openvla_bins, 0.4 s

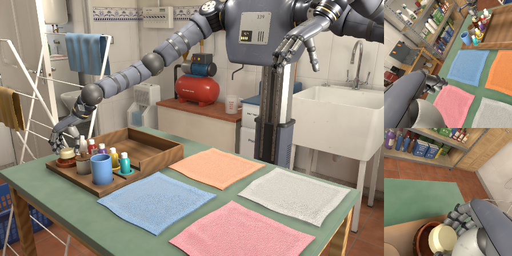R -442 79 1154, 1 95 31, -100 3 -7, 46, tips 15 17 124, 21 78 125, 4 78 125, -13 72 122, -28 74 109. L 279 -161 878, 1 95 31, 98 -6 16, 96, tips 15 12 123, 21 -106 124, 4 -106 125, -13 -107 122, -28 -104 102. Base. Camera 507, -1 -95 -32

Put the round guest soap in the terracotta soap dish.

128 131 129 128 128 128 82 128 128 128 128 128 128 128 128 128 128 128 128 128 128 128 128 128 128 128 128 128 255 128 128 128 128 128 128 128 128 128 128 128 128 128 128 128 128 128 128
